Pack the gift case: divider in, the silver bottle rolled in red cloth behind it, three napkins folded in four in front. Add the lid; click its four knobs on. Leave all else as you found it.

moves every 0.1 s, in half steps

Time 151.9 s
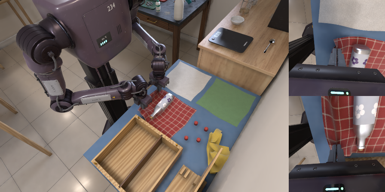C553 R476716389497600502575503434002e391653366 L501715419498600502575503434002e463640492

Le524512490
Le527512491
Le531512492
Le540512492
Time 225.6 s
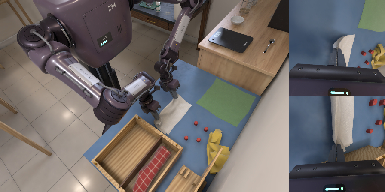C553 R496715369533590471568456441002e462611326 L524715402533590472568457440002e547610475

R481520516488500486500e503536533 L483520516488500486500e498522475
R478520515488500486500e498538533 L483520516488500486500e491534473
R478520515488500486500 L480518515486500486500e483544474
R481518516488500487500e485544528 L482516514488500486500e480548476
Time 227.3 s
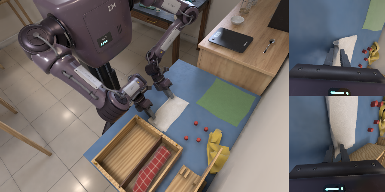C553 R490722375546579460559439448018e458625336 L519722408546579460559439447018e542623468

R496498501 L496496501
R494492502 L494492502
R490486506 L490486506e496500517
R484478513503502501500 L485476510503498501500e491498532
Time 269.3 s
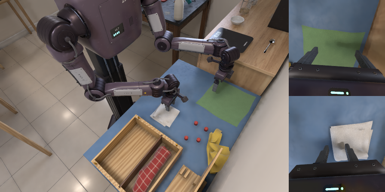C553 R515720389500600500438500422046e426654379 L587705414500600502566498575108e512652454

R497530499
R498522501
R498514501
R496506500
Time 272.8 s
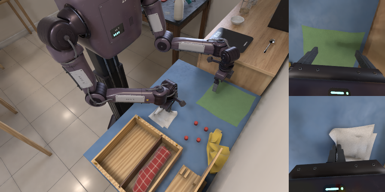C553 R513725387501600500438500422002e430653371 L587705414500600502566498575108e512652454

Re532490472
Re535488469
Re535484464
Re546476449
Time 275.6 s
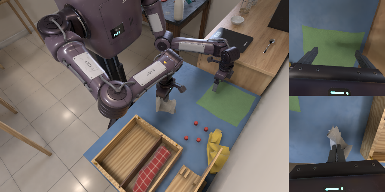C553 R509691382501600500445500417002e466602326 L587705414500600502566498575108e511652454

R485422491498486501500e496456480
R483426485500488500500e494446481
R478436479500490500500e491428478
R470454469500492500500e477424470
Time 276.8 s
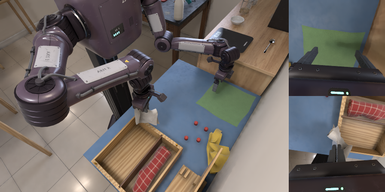C553 R483669354501600500455501411002e434572307 L587705414500600502566498575108e511652454

R445500440
R444500443e412496495
R446500442
R447502444500502500500
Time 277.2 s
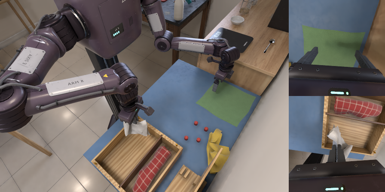C553 R471670340501600500455501411002e413572306 L587705414501600502566498575108e512651454

R446506442500506500500
R446508442498510501500
R446510442499512503500
R446510442498514501500
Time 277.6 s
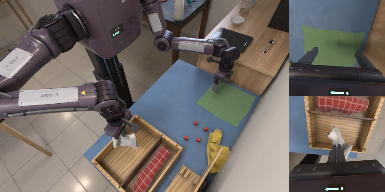C553 R459672327500600500449500414002e393575310 L587705414501600502566498575108e512651454

R447510444500514500500
R447510444500514500500
R449510443498514501500
R450510445498512501500
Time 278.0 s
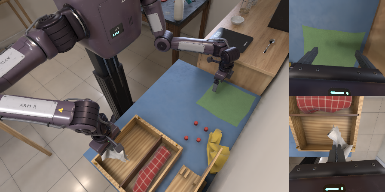C553 R448674314500600500440500420002e379579317 L587705414501600502566498575108e512651454

R453514448500512500500
R461522457500510500500
R474532474498506501500
R486542486498504501500
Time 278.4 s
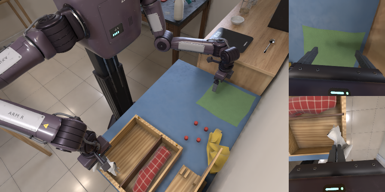C553 R439680304500600500435500424002e373581321 L587705413501600502566498575108e512651454

R495546493
R497542499
R499528503
R497514503
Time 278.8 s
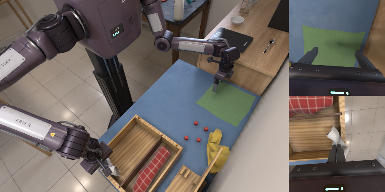C553 R438688303500600500434500425002e376581318 L587705413501600502566498575108e512651454

R499504503
hold
hold
hold
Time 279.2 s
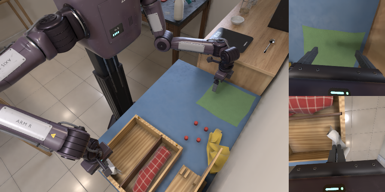C553 R438690303500600500434500425002e377581318 L587705413501600502566498575108e512651454

hold
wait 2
R502498506
hold
hold
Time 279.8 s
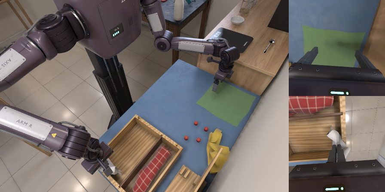C553 R438690303500600500434500425002e377581318 L587705413501600502566498575108e512651454

hold
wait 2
R503506507
R508516510
R514526514
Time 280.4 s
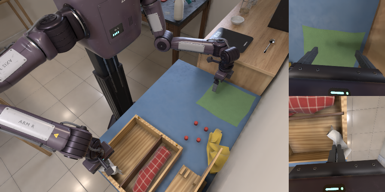C553 R439692304500600500434500425002e378581317 L587705413501600502566498575108e512651454

R518530517498500501500e530512484
R520528522496500502500e533518485
R522522528493500505500
R523520530491500506500
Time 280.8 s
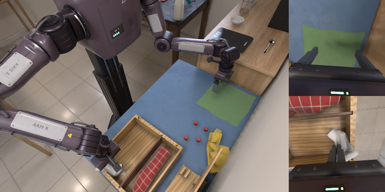C553 R444698308498600498434497425002e386584313 L587705413501600502566498575108e511652453

R523520530492500507500
R522522528490500508500
R521524526487500510500
R521526524486500512500
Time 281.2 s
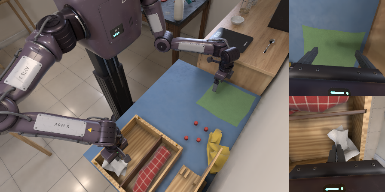C553 R449704314491599490434487426002e398588308 L587705413501600502566498575108e512652453

R518528523486500512500
R515528522486500512500
R515528522486500512500
R515530520484500513500
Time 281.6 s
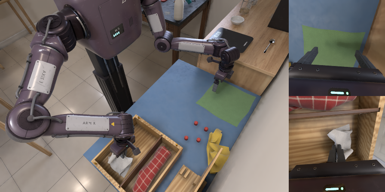C553 R452710318483597480436474428002e416595307 L587705413501600502566498575108e511652454

R515532520484500515500
R515532520484500515500
R514530518486500512500
R510524513489500509500
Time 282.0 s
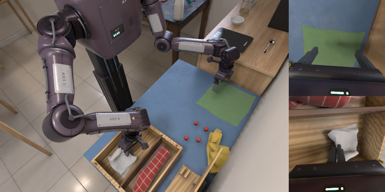C553 R457718322472591468440458432002e433605311 L587705414501600502566498575108e511652454

R506516510491500506500
R503508507
R499502503498500501500
hold
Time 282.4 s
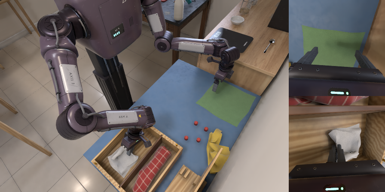C553 R458720324469588465441453434002e438608313 L587705414501600502566498575108e511652454

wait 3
R498500501
R497500499
hold
hold
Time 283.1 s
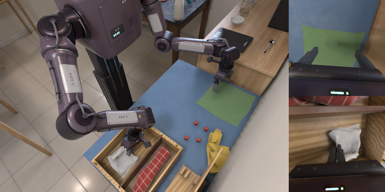C553 R457721323469588465441453434002e438608313 L587705414501600502566498575108e511652453

hold
R498498501500500500521
hold
hold
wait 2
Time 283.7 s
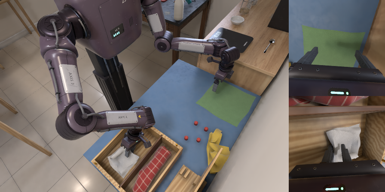C553 R457721323469588465441453434023e438608313 L587705414501600502566498575108e511652453

hold
R501498502
R502492504
R503484507
R506476510502500499503e507486497
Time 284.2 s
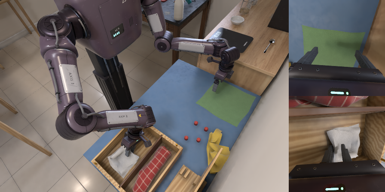C553 R458719324469589465441453434023e438607313 L587705414501600502566498575108e511652453

R508472514504500498504
R510468513503500497500
R506466509506500493506
R501466502511500491500
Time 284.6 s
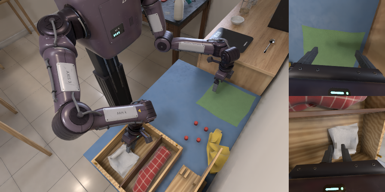C553 R460712326472591468440458432029e436603311 L587705414500600502566498575108e511652454

R493466494516500487503
R491464489520500481500
R488466486524500479503
R484468483524500479500
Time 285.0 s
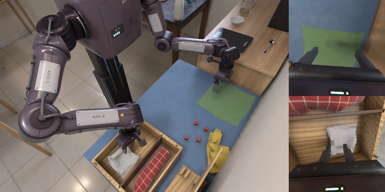C553 R458705324484597482436476427035e417594306 L587705414500600502566498575108e511652454

R482472477522500480503
R479480474521500483500
R479488476516500485500
R484492481511500489500
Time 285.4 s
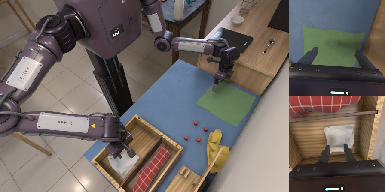C553 R455700319496600496434495425038e396588309 L587705414501600502566498575108e511652454

R492494490506500493500
R497498497
hold
hold
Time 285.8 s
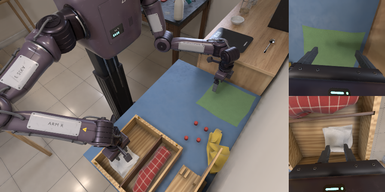C553 R453700316501600500434500425038e392587311 L587705413501600502566498575108e512652454

hold
R499498503
hold
R500498504
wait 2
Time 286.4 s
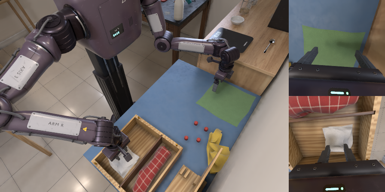C553 R453700317500600500434500425038e392587311 L587705413501600502566498575108e512652454

hold
R501508502
R501520502500500500493
R499534503e525508492
